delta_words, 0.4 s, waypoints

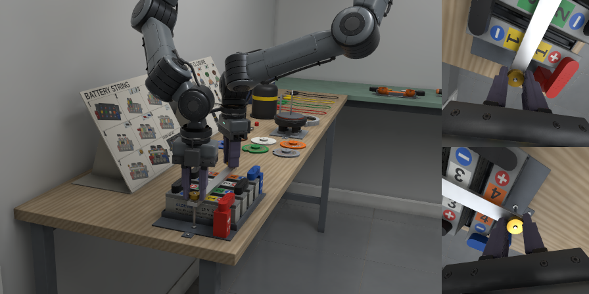R 42 425 1299, 0 100 0, -33 0 94, 26. L -45 425 1059, 0 100 1, 99 0 -15, 26. Base. Camera 516, 1 29 96, 100 -3 0

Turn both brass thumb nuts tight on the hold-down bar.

R away 1 cw 30 open 15 L right 0 cw 30 open 10 B500500500
